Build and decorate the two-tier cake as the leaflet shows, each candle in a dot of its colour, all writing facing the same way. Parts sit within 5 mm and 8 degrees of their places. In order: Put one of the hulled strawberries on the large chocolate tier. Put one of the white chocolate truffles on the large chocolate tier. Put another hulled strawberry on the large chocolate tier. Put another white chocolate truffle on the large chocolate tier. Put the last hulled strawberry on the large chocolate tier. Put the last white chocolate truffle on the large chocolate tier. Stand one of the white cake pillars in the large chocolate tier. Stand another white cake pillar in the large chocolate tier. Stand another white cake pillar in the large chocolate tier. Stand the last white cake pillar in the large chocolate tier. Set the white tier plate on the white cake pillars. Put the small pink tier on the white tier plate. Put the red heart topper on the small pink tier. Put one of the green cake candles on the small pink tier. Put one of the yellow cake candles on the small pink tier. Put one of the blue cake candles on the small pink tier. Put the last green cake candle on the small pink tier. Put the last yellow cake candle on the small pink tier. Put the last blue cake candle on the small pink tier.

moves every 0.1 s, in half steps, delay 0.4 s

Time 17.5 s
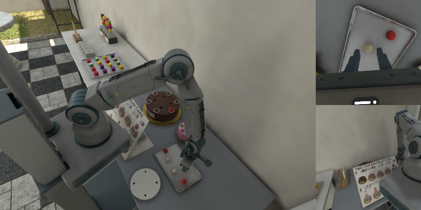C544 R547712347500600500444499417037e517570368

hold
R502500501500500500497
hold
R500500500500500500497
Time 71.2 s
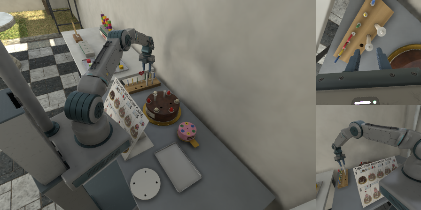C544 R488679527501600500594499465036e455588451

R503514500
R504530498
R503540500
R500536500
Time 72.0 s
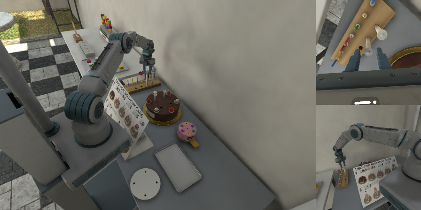C544 R488685527500600500594500465036e456591452

R500500500502500501496
hold
R501498498500500500496
hold
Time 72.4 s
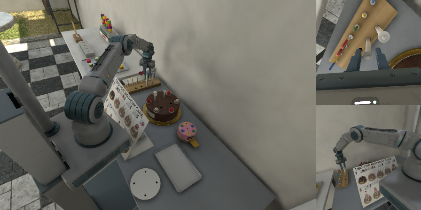C544 R488689527500600500594500465032e456594452

R500500500500500500496
R500500500
R500500500500500500496
hold
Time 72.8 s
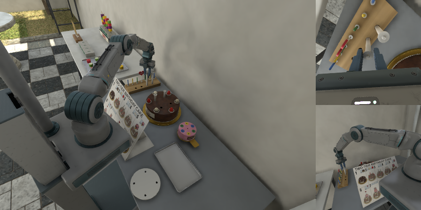C544 R489689527500600500593500464024e457594452

R500500500500500500496
R500498500
R500482500
R500460497
R499440492
R498428480e483440486
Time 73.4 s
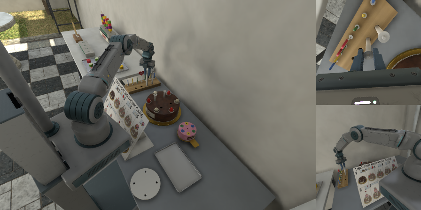C544 R488689527500600500593500464021e457594452

R499424452e480410470
R502424420500498500500
R510432401500496500500
R518446392497496500500
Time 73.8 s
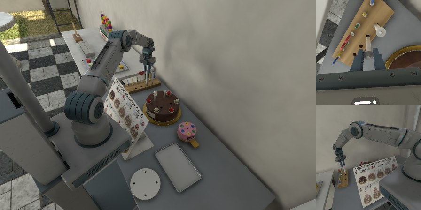C544 R488681526500600500593500464021e456588451

R530458390497496500500
R542464389497496500500
R552470392499496502500
R561478397500496500500
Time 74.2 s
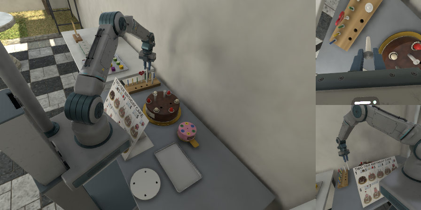C544 R489664508500600501594500466021e453566441

R571484403498496499500
R580488411497496500500
R588498420499496502500e542492472
R595508428500496500500
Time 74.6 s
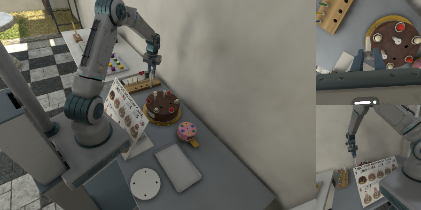C544 R499657485500600501595501469021e455549427

R594524441
R587536456500498500500
R559542474
R529538490
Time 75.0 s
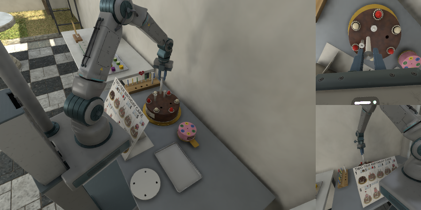C544 R517655466499600500596501472021e463544417

R507522498500498497500
hold
hold
hold
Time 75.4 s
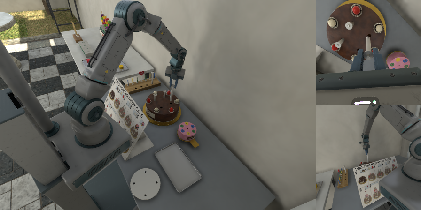C544 R532663457499600500596501473021e475549416

R499508502
R499516502
R499518502
R500520500
